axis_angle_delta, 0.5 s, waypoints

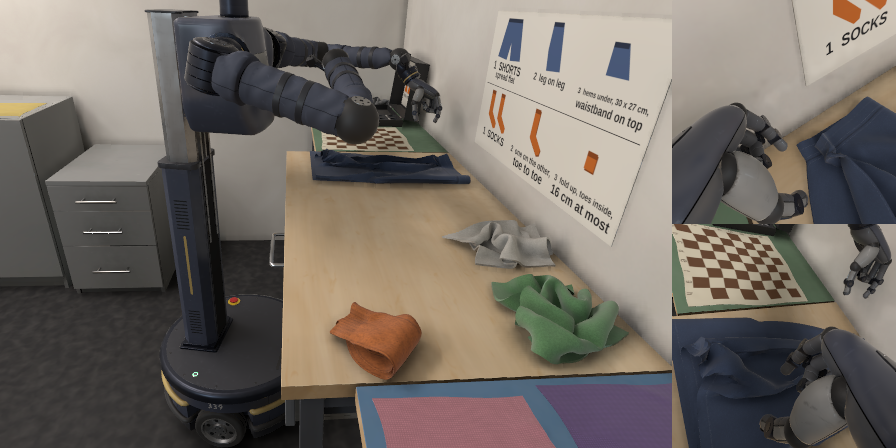R 325 124 298, -16 12 -98, 56 83 1, 30, tips 15 15 125, 15 78 125, 6 43 74, -10 40 66, -21 39 59. L 585 327 289, 1 -39 -92, -100 3 -2, 30, tips 15 -16 124, 15 -78 125, 6 -43 74, -10 -40 66, -21 -39 60. Base. Camera 437 -1190 624, -8 89 -45, 99 11 4

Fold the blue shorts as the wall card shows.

right position: 7.7 -15.2 0.8; rotation: -0.54 -0.72 0.42 7.4; gripper: 3.1; thumb: 0.0 0.0 0.0; middle: 0.0 0.0 0.0; ring: 0.0 0.0 0.0; little: 0.1 0.0 0.0
left position: -6.6 3.9 1.5; rotation: 0.56 -0.07 -0.83 22.8; gripper: 2.9; thumb: 0.0 0.0 0.0; index: 0.0 0.0 0.0; middle: 0.0 0.0 0.0; ring: 0.0 0.0 0.0; little: 0.0 0.0 0.0
base: 0.0 0.0 0.0
